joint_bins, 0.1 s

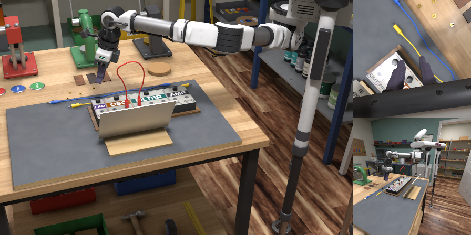R joints -70 106 93 71 78 78 -13, 807 356 127, 25 5 -97, 21 -98 0, 28. Torso joints 644. Base. Camera 131 1635 909, 25 -80 -55, -95 -31 2

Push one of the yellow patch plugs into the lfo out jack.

123 130 134 143 146 109 96 66 128 128 128 128
